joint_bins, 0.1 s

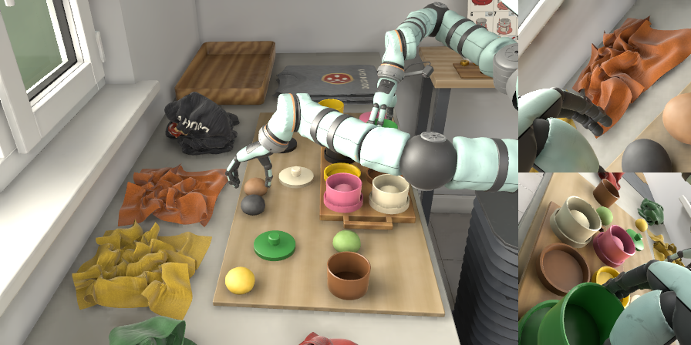R joints 91 86 -58 132 114 -64 28, 448 -142 115, 1 0 -100, 49 87 0, 73, tips 13 -3 105, 20 84 106, 5 82 106. L joints 110 36 -80 58 92 -74 70, 748 75 87, 0 0 -100, -100 3 0, 56, tips 13 -5 105, 20 -74 106, 6 -74 105. Torso joints 120. Base. Camera 603 987 690, 12 -84 -53, -99 -11 -5

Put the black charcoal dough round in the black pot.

127 128 128 128 127 129 128 184 128 128 128 128 128 128 128 128 128 128 128 128 128 127 128 130 176 128 128 128 128 128 128 128 128 128 128 128 128 128
